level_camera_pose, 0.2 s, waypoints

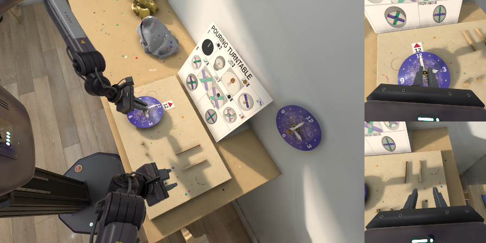R 3 643 90, 56 79 26, 44 0 -90, 39. L -116 683 389, 65 76 8, 12 0 -99, 11. Base. Camera 767, 6 90 43, 100 -7 0
R501661273556579526544500410039 L471671347565576508512500401011 B500500500

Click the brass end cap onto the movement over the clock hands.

L471671347565576508512500401023
